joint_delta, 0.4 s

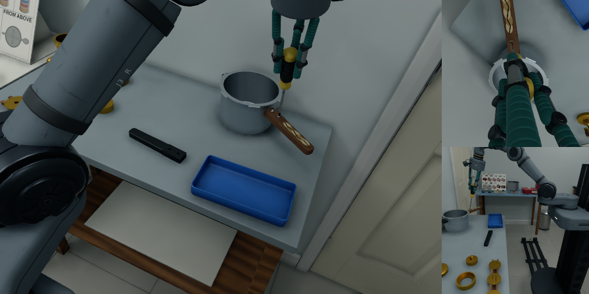R joints -12 35 39 47 -26 96 37, 686 -156 259, 23 -5 -97, -97 -1 -23, 32. Torso joints 718. Base. Camera 66 -242 592, 68 23 -69, 41 -91 10

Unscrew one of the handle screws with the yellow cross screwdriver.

R578399471561509462001468
